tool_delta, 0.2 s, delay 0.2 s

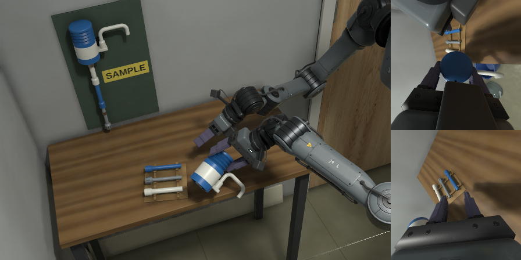R -58 1050 1055, -74 66 -9, 31 47 82, 40. L 5 1017 937, -78 62 10, 60 78 -16, 68. Base. Camera 1947, -5 69 72, 100 7 0

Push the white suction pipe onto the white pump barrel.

R505450545491489470500 L511537486500520559490 B500500500
